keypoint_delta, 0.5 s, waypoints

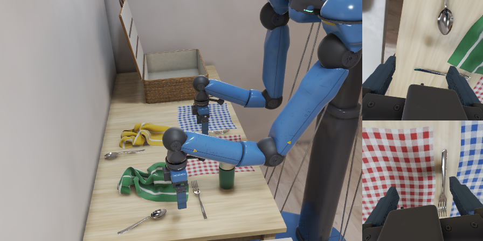R 49 848 1337, 0 100 0, -18 0 98, 94. L -54 795 840, 0 100 0, -18 0 98, 94. Base. Camera 926, -3 52 86, 100 6 0

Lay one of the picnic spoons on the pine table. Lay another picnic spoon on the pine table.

R460492490477500537490500458 L483506502500499458490498538 B500500500
